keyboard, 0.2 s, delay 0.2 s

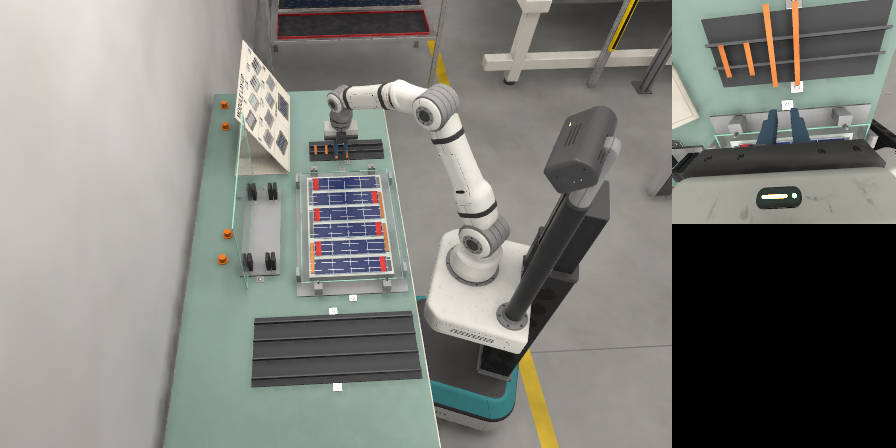R 16 1249 1277, 0 100 -1, 100 0 5, 18. Base. Camera 1322, 0 79 61, 100 0 0

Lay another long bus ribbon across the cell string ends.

> d6 f10 w28
